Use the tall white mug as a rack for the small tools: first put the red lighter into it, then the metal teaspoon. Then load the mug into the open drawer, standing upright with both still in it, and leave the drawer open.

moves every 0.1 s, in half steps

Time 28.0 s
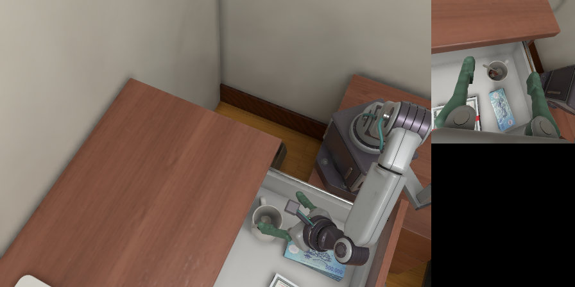C563 R532729320457571556579500561100

hold
hold
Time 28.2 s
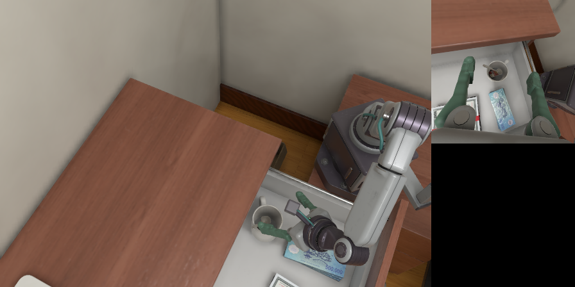C563 R532729320457571556579500561100

done
